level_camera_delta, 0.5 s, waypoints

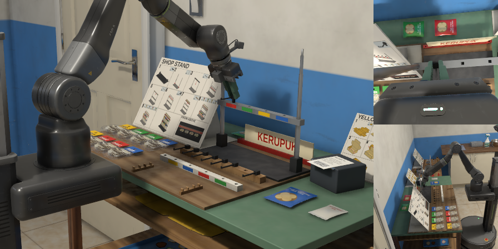R 161 402 1909, 35 89 29, 63 0 -77, 14. Base. Camera 617, 0 26 97, 100 -1 0

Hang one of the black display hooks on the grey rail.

R500510500500500500486 B500500500
